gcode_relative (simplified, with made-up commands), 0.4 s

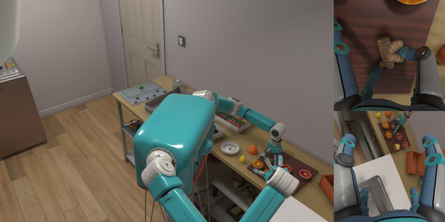R 426 -96 410, -5 77 -64, 100 3 -4, 126, tips 0 -73 123, 72 0 123, 0 72 123, -72 0 123. L 418 445 29, 0 2 -100, -95 -30 0, 38, tips 0 25 123, 93 0 112, 0 -27 123, -90 0 114. Base. Camera 368 -912 1172, -35 77 -54, 92 40 -3

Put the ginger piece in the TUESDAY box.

T2 G91 G1 X0.1 Y0.2 Z49.5 A0.4 B-0.2 C-1.5 S23.8
